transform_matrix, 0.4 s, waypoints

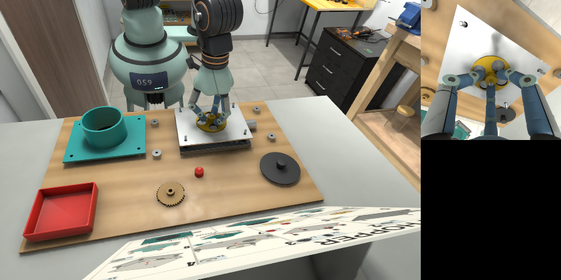R 436 189 71, 1 1 -100, -5 100 1, 26, tips 0 -22 146, 18 10 146, -18 10 146. Base. Camera 915 94 470, -69 14 -71, 15 99 5
matrix: -0.999 -0.048 0.008 0.436 -0.048 0.999 0.005 0.189 -0.008 0.005 -1.000 0.071; gripper: 0.026; thumb: 0.000 -0.022 0.146; index: 0.018 0.010 0.146; middle: -0.018 0.010 0.146
base: 0.000 0.000 0.000

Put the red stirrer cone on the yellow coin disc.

matrix: -0.999 -0.048 0.008 0.436 -0.048 0.999 0.006 0.189 -0.008 0.005 -1.000 0.081; gripper: 0.034; thumb: 0.000 -0.024 0.146; index: 0.021 0.012 0.146; middle: -0.021 0.012 0.146
